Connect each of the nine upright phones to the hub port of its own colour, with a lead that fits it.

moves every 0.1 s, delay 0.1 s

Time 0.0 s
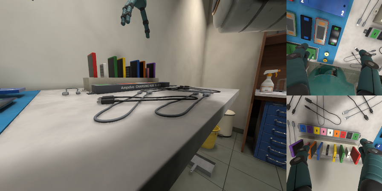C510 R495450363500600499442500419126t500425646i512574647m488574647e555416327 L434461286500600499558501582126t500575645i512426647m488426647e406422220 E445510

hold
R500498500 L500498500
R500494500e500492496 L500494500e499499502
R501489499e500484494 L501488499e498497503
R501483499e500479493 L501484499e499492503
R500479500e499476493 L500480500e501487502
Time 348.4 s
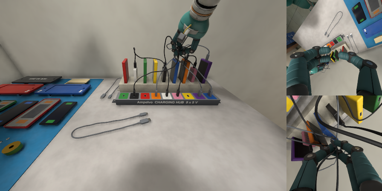C533 R538519360499577564420461545000t500492645i512506647m488493641e598478276 L456474316526597500426520565017t500518630i512484631m488484631e392450270 E500533

hold
hold
hold
hold
hold
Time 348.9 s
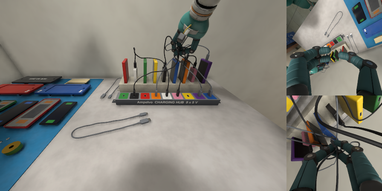C533 R538519360499577564420461545000t500492645i512507647m488493641e598478276 L457474317526597500426520565017t500518630i512484631m488484631e392450270 E500533

hold
R496498502500500501500
R496498504496500503500
R497498506493501504500
R497498508493501505500
R495498507494500504500
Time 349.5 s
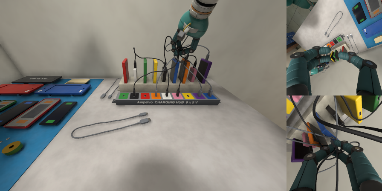C533 R538519361497580559422461549000t500492645i512507647m488493641e596477277 L457474317526597500426520565017t500518630i512484631m488484631e392450270 E500533

R493498505
R491498502500499501500
R491497500
R492497499
R494497501
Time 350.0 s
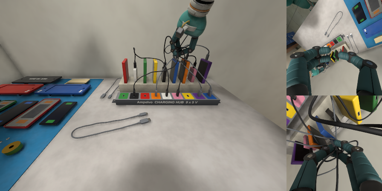C533 R537520362496584554423463552000t500492645i512506647m488492641e593477279 L457474317526597500426520565017t500518630i512484631m488484631e392450270 E500533

R496497503
hold
hold
hold
hold
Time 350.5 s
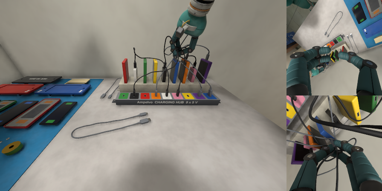C533 R537520362496584554423463552000t500492645i512506647m488492641e594477279 L457474317526597500426520565017t500518630i512484631m488484631e392450270 E500533

hold
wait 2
R497495501
R498493499
R501490497
R503488495
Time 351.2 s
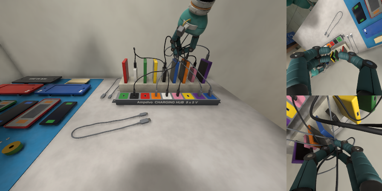C533 R538519361495584554423462552000t500492645i512506647m488492641e594476278 L457474317526597500426520565017t500518630i512484631m488484631e392450270 E500533

R505486494
R507485493
R509486492
R510486492
R509488492
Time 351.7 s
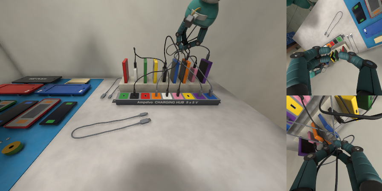C533 R541512358495584555423462551000t500493644i512507647m488492641e599474276 L457474317526597500426520565017t500518630i512484631m488484631e392450270 E500533

R509489493
R507491494e508492495
R505493496
hold
hold
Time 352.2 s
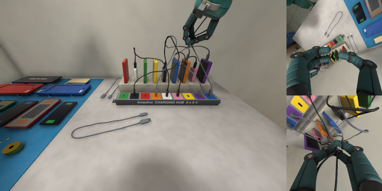C533 R546508355494583555423461551000t500493644i512507647m488493641e604471273 L457474317526597500426520565017t500518630i512484631m488484631e392450270 E500533

hold
hold
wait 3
R498501500
R496504500500500501500
R492508501
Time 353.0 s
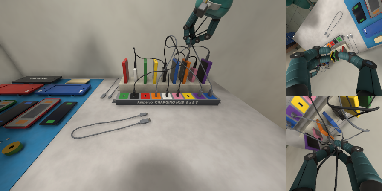C533 R545508355494583555423461551000t500493644i512507647m488493641e604471273 L457474317526597500426520565017t500518630i512484631m488484631e392450270 E500533

R490511502499501501500
R488513502
R487514503499500501500t500524486i500477488m500493496
R488513504t500518490i500482491m500497498
R489511505500500501500t500514493i500485493m500500501
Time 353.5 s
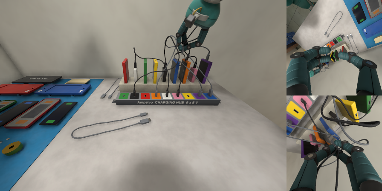C533 R540515356493584554424461552000t500494644i512508647m488493641e600474275 L457475317526597499426520565017t500518630i512484631m488484631e392450270 E500533

R491508504500500501500t500517491i500482492m500497499
R494505503t500517491i500483492
R497503503t500513494i500486494m500499500
R498503503t500517491i500483492m500497498
R498504504t500520489i500480490m500495497
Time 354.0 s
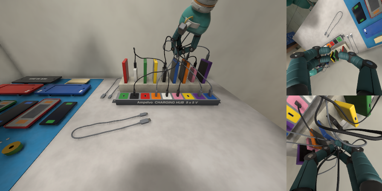C533 R537518358492584553425460552000t500493645i512508647m488494642e597476277 L457474317526597500426520565017t500518630i512484631m488484631e392450270 E500533

R498504504t500523486i500478488m500493495
R501502504t500526484i500476487m500491494
R505500503t500528482i500474486m500489493
R507499503t500529480i500472484m500488492
R507499503
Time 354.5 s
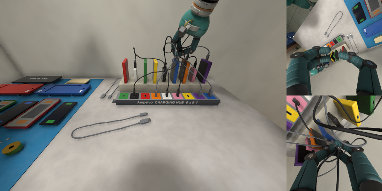C533 R538520360492584553425460552000t500495644i512508647m488493641e596477277 L457474317526597500426520565017t500518630i512484631m488484631e392450270 E500533

R507500503
R507500503t500523485i500476487m500492495
R502500503t500518490i500480491m500496498
R497500502t500512494i500485493m500500501
R493500501
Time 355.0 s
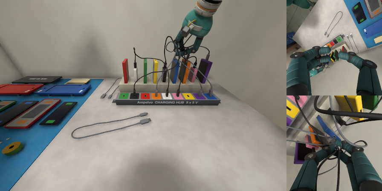C533 R540520361492584553425460552000t500495644i512509648m488494641e597477276 L457475317526597499426520565017t500518630i512484631m488484631e392450270 E500533

R493499501m500499500
R494498502t500515492i500483492m500498498
R494498503t500518490i500481491m500495497
Rt500521487i500479489m500493496
Rt500524485i500476488m500491495
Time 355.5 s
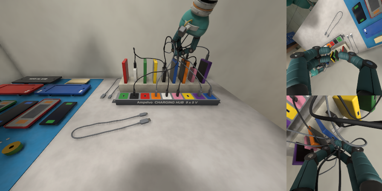C533 R538520362493584553425460552000t500494645i512508647m488494641e595477278 L457474317526597500426520565017t500518630i512484631m488484631e392450270 E500533

Rt500527483i500474486m500490494
Rt500529480i500472484m500488492
hold
hold
Rt500528481
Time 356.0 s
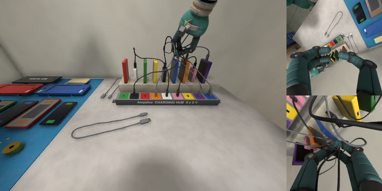C533 R538520361493584553425461552000t500495644i512508647m488492641e595477278 L457474317526597500426520565017t500518630i512484631m488484631e392450270 E500533

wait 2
R498497503499498506500
R498496504498497510500
R496497504499498508500
R494498504
R492497504
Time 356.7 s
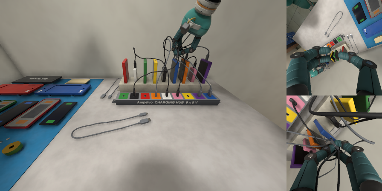C533 R538519362485585550427456552000t500494644i512508647m488492641e596478277 L457474317526597500426520565017t500518630i512484631m488484631e392450270 E500533

R491497505
R492499505
R494501504
hold
hold
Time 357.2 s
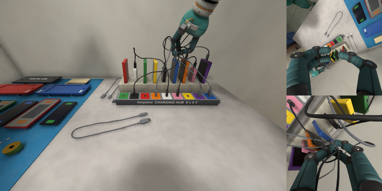C533 R537520362484585550427456552000t500494644i512508647m488492640e595479277 L457474317526597500426520565017t500518630i512484631m488484631e392450270 E500533

hold
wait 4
R496497502
hold
R498496501
R499497500
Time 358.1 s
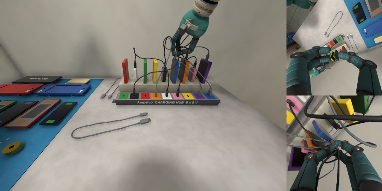C533 R537520362484585550427455552000t500494644i512508647m488492640e595479277 L457474317526597500426520565017t500518630i512484631m488484631e392450270 E500533

hold
hold
hold
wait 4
R499499501
R501499500
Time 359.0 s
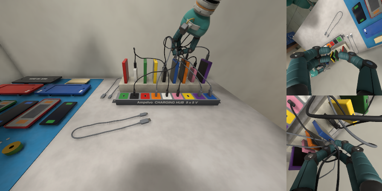C533 R537520362484585551427455552000t500494644i512508647m488492640e596479277 L457474317526597500426520565017t500518630i512484631m488484631e392450270 E500533

R501500501
R500501501
R499501501
hold
hold
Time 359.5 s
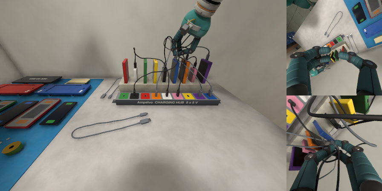C533 R538520362484585551427455552000t500495644i512508647m488492640e597479276 L457474317526597500426520565017t500518630i512484631m488484631e392450270 E500533

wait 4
R500500501500499501500
R501500501499499503500
R501501501
R500502500500499501500
R500504500500498501500
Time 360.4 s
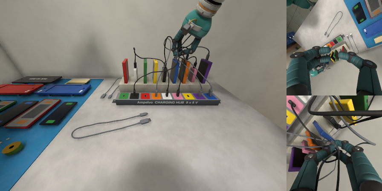C533 R538520362481585550428453552000t500495644i512508647m488492640e597479276 L457474317526597500426520565017t500518630i512484631m488484631e392450270 E500533

R501505500500497501500
R501504501500498501500 L500500500
hold
hold
hold
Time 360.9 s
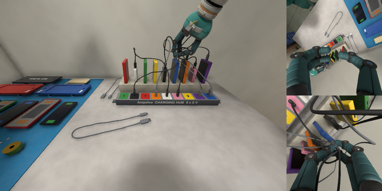C533 R538521362478584550427452549000t500496643i512509647m488492641e598480276 L457475316526597499426520565017t500518630i512484631m488484631e392450270 E500533

hold
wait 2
R501506501500499501500t500530479i500469482m500487491
R502509501500498502500t500530478i500468481m500486490
R503512500499497503500t500530478
R503514501499497503500
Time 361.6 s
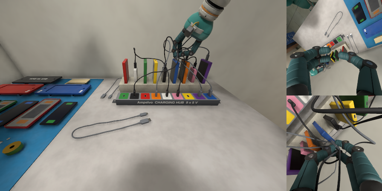C533 R538522362475583550428450547000t500497643i512509648m488492640e599481275 L457474316526597500426520565017t500518630i512484631m488484631e392450270 E500533

R503516501499497503500
R503517501500498502500
R503516501499499501500
R502513501
R499505502498502497500t500525482m500487492
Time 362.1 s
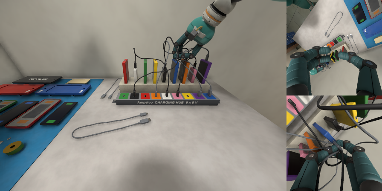C533 R539524362468581549429445544000t500501640i512513648m488491640e601484273 L457475317526597499426520565017t500518630i512484631m488484631e392450270 E500533

R497498501498505494500e494490506
R497497501
hold
hold
R499499501
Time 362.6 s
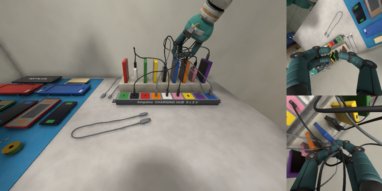C533 R539523362474584548428450548000t500500641i512512648m488491640e600481275 L457474316526597500426520565017t500518630i512484631m488484631e392449270 E500533

hold
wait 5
R499502501
R499505501
hold
R499505501
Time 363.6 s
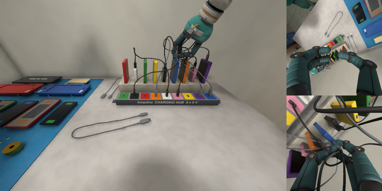C533 R539523362474583549428450548000t500500641i512512649m488491640e600481275 L457474316526597500426520565017t500518630i512484631m488484631e392450270 E500533

hold
hold
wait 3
R500505500501504500500
R500505499501507500500
R500505499501506499500
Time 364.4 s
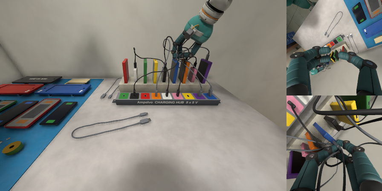C533 R539523361476583551430449550000t500500641i512512649m488491640e600482274 L457474316526597499426520565017t500518630i512484631m488484631e392450270 E500533

hold
hold
R500504500499500500500
hold
hold
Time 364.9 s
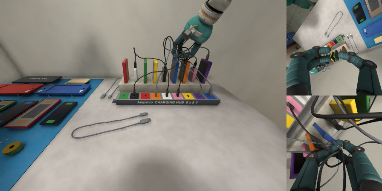C533 R539523361478582552432449552000t500500641i512512649m488491640e600482274 L457474316526597500426520565017t500518630i512484631m488484631e392450270 E500533

hold
R501505501500497499500
R501505501501493499500
hold
hold
R500505501499500500500
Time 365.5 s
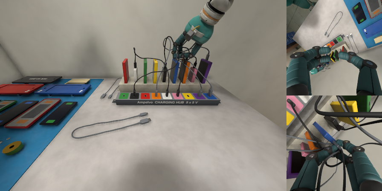C533 R539523361475582552428448547000t500500641i512512649m488491640e601482274 L457474316526597500426520565017t500518630i512484631m488484631e392450270 E500533

hold
hold
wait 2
R500500501500500500500
hold
hold
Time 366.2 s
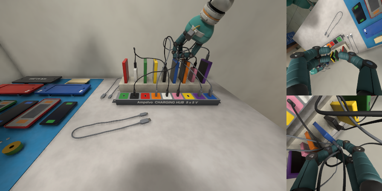C533 R539523361474582552429448547000t500500641i512512649m488491640e601482273 L457474316526597499426520565017t500518630i512484631m488484631e392450270 E500533

hold
R500500500
hold
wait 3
Rt500522484i500468482m500491493
Rt500508494i500482490m500504500
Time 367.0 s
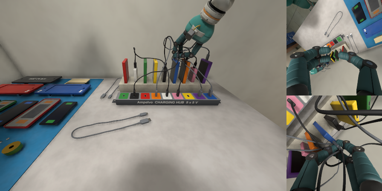C533 R539523361475582552429448547000t500500641i512512649m488491640e601482273 L457474316526597500426520565017t500518630i512484631m488484631e392449270 E500533

Rt500489503i500499497m500520506
Rt500482504i500505498m500525507
Rt500480505i500506498m500524507
Rt500481505
Rt500491502
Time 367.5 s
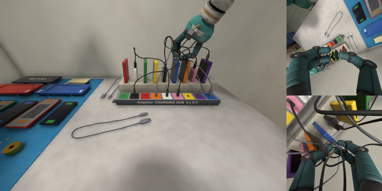C533 R539523361474582552429448547012t500485644i512517646m488511645e601482273 L457474316526597500426520565017t500518630i512484631m488484631e392449270 E500533

Rt500496501i500500501m500504501
Rm500501500
Rt500498501
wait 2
R500502500502500498500
R499504500506501496500t500498501
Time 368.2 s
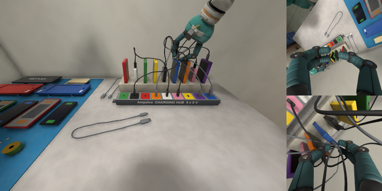C533 R539523361475582552428448547019t500481645i512517647m488517647e601482273 L457474316526597500426520565017t500518630i512484631m488484631e392450270 E500533

R499504500509501494500
R499503500511501494500
R499501501511501494500
R499500501511502494500t500499500
R499499501512502494500
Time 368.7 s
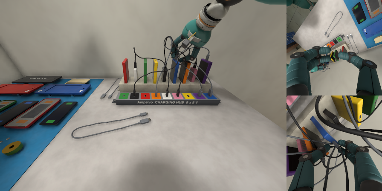C533 R538524362484574565424449539020t500481646i512517647m488517647e603484272 L457474316526597499426520565017t500518630i512484631m488484631e392450270 E500533

R499498500512501494500
R499498500509501495500
R499499500
Rt500501500
hold
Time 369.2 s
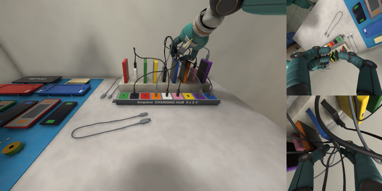C533 R538523362491565576420449533020t500481646i512517647m488517647e603486271 L457474316526597500426520565017t500518630i512484631m488484631e392449270 E500533

hold
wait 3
R499498500501500500500t500506500i500494500m500495500
R499496499502500500500
R499497499t500506500i500494500m500495500
Rt500506500i500494500m500495500
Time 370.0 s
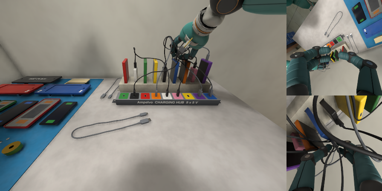C533 R537522362491563577420449533010t500486646i512513647m488514647e603486271 L457474316526597500426520565017t500518630i512484631m488484631e392450270 E500533

Rt500506500i500493499m500495500
Rt500506500i500498499m500495500
Rt500507499m500495500
Rt500505499i500500499m500495500
Rt500501499m500495500
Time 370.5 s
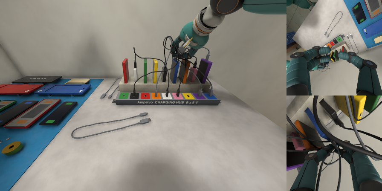C533 R537522362491563577420449533000t500493646i512512648m488507647e603486271 L457474316526597500426520565017t500518630i512484631m488484631e392450270 E500533

Rm500494500
Rt500508496i500493497m500496497
Rt500521489i500484493m500488492
Rt500531480i500475487m500480487
Rt500531478i500473486m500479487
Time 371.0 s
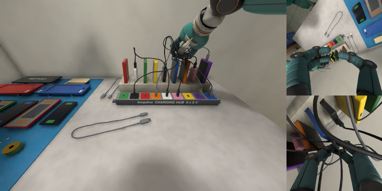C533 R537522362491563577420449533000t500495645i512511647m488501645e603486271 L457474316526597499426520565017t500518630i512484631m488484631e392449270 E500533

hold
Rt500524484i500477489m500485491
Rt500519489i500482492m500490495
Rt500513493i500486494m500494497
hold
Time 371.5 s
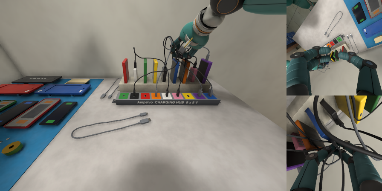C533 R537522362491563577420449533000t500496644i512511647m488500644e603486271 L457474316526597500426520565017t500518630i512484631m488484631e392449270 E500533

hold
hold
R501501501500499500500t500515492m500492496
R502503501500498501500t500516491i500485493
R503506501500497503500m500491495
R503508501500497505500t500518490i500483493m500490495
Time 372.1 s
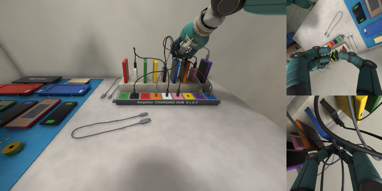C533 R538522362489563577420448531000t500496645i512511647m488500645e603486271 L457474316526597500426520565017t500518630i512484631m488484631e392449270 E500533

R504510501500497506500t500521488i500480491m500487493
R504512500499497505500t500524485i500477489m500484491
Rt500526482i500474487m500482489
R501510501499499500500t500528480i500471485m500479487
R501509501t500530477i500468483m500477485
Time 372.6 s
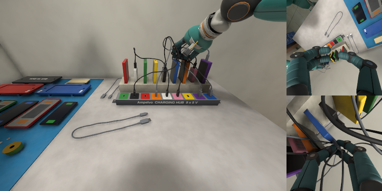C533 R539524362480561577424441527000t500499643i512513647m488500645e607488268 L457475316526597499426520565017t500518630i512484631m488484631e392450270 E500533

hold
R501508500
Rt500528478
hold
hold
R499503500499503496500
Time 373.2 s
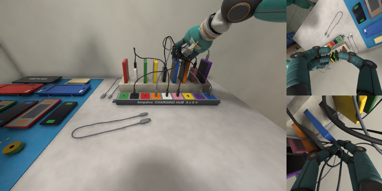C533 R539524362479561577424441526000t500501642i512513647m488498643e607488268 L457475316526597499426520565017t500518630i512484631m488484631e392450270 E500533

R497499499499505492500
R496497500499504493500
R497495500500502495500
hold
hold
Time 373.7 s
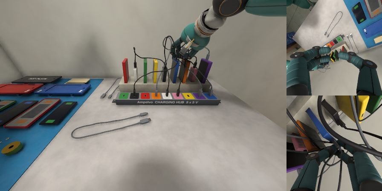C533 R538522362489563577420449531000t500500643i512513647m488497643e604487271 L457474316526597500426520565017t500518630i512484631m488484631e392449270 E500533

hold
hold
Rm500482488 L501508499500502501500t500495500i500504500m500504500
Rt500516488i500479489m500493494 L504516497501504502500i500505500m500505500
Rt500490500i500501497m500516502 L507527494502507503500t500495500i500505500
R500498500t500471503i500516500m500530504 L510537492502509504500t500499498i500502499m500501499
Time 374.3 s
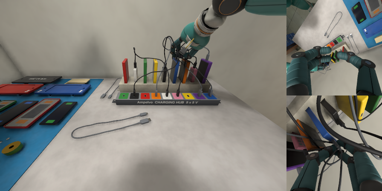C533 R538522362489563577420449531000t500499643i512513647m488497643e604487271 L457477316524597500428518567010t500514630i512487631m488487631e392451270 E500533

R501494494t500469503i500520500m500527504 L513547490503512505500t500499500i500501500m500501500
R502489486t500475502i500517501m500523503 L514553488503515505500t500499499i500502499m500502499
R504481474t500490500i500507500 L514556487503515506500t500496498i500504498m500504498e502523504
R505475463499500499500m500506500 L513557489502515506500t500499500i500500501m500500501e505522505
R506478454498498496500t500501500 L512557490502516506500i500499501m500499501e507524506
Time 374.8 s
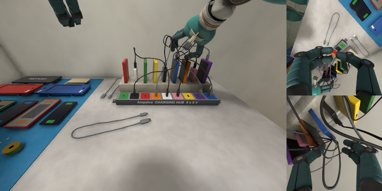C533 R539517356489563577420448531046t500467645i512531647m488529647e607484269 L463502310515599500444509583004t500511628i512490630m488491629e392462272 E500533

R506484449497496493500 L511558491502516506500e508526506
R509491447495493488500 L508559493502515506500t500501501
R515494448493489483500e519473485 L506558496501514506500
R525496454491487481500e522468479 L504559497500513505500
R535494463490486480500 L502558498501511504500
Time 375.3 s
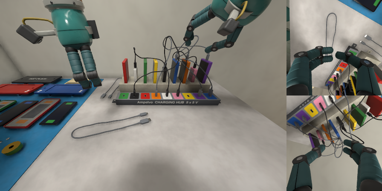C533 R543508329492569572410465524046t500468645i512531647m488531647e618473261 L468533306505600500470502595005t500511629i512490631m488490630e397475275 E500533

R542490476490486481500 L501551500501508503500
R545490485490486484500 L500544500500505502500
R537491493493489488500 L500532500
R524494497495493492500 L500521500501501500500
R511497499497497496500 L500510500
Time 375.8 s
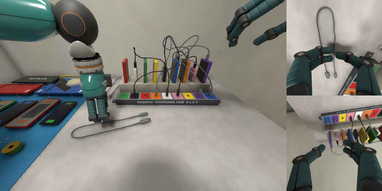C533 R564504317499580559400496504046t500468645i512531647m488531647e629458245 L469558305500600499482501598005t500511630i512490631m488490630e401488275 E500533

L499503500500500500500
R501500500
R501501500500500500500
hold
hold
